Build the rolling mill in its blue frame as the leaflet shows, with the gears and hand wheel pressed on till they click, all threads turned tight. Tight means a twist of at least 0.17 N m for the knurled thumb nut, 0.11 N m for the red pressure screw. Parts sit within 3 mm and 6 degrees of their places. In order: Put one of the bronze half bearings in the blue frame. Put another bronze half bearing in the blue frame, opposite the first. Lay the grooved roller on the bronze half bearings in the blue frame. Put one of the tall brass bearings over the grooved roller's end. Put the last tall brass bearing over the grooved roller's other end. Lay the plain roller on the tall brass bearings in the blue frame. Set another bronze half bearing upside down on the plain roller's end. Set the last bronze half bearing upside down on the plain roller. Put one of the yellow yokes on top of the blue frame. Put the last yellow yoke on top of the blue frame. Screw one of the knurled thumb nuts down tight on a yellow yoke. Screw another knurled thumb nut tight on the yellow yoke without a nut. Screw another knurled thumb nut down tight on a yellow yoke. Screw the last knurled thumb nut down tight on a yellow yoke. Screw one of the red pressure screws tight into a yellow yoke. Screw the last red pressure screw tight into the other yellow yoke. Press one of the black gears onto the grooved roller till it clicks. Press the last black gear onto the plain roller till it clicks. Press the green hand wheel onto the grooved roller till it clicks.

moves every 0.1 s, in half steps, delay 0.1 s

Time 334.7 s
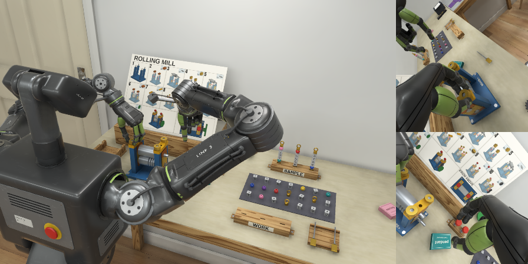C530 R492650505500600500509500600034t514522625i523571625m506571626r490541566l478539560e536594419 L444664517501600501411500545014t519466624i524436626m506437625r490458557l478458552e353641519

L498498499500526500500t495471486e518494503
Re498494499 L499498498500516500500
L497498497
Lt492471487m500511495
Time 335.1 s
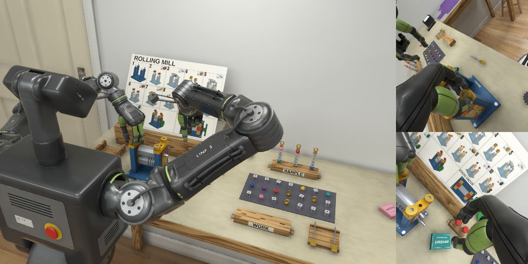C530 R492650505500600500509500600034t514522625i523571625m506571626r490541566l478539560e536593419 L444664517501600500419501558013t521466624i524436626m505439625r490457556l478458551e356641520

hold
Lt495478491i498515495m500509496
L499498498500494500500t497492498i499505499m501503499
L499496498500486500500t500501500i500499500m501499500
L499496496500484500500t500503500i500497500m500497500
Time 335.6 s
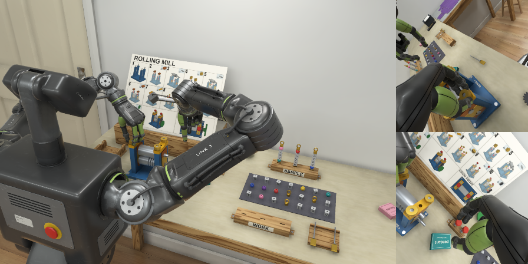C530 R492650505500600500509500600034t514522625i523571625m506571626r490541566l478539560e535593419 L444664517501600500417501556014t521466624i524436626m505439625r490457556l478458551e356641520

L499496496500482500500t500504500i500495500m500495500
L501496498500482500500t496510500i500492500m500490500r500500503l501502504
L501494498500484500500t495510500i500495500m501492500r500501504l500501503
L501486498500488500500t495506500i500498499m501496500r500502507l501502506
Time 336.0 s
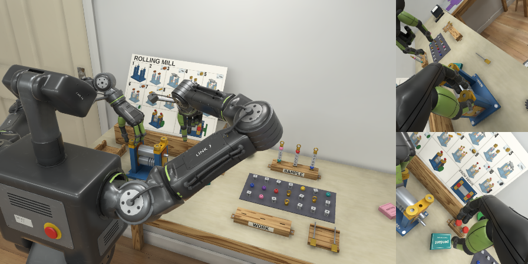C530 R492650505500600500509500600034t514522625i523571625m506571626r490541566l478539560e535593419 L444663517501600500411500545026t521472624i524430626m505432625r490457557l478459552e353640519

L499476498i500501499m501500500r500501504l500501503
L499466498t498500500r500499503l500500503
L499460498r500500502l500500502
L498458499r500500502
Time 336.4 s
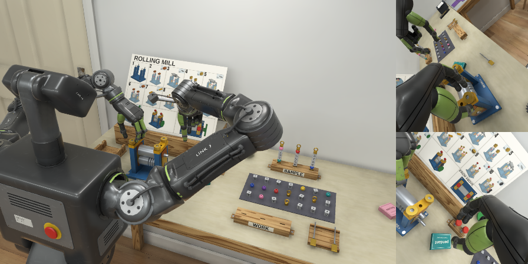C530 R492650505500600500509500600034t514522625i523571625m506571626r490541566l478539560e535593419 L444659517501600500408500540035t516478624i524429625m506428625r490459563l478461557e353638520

L498462499
L499474498r500501501l501500501
Lr500501501
Lr500501501
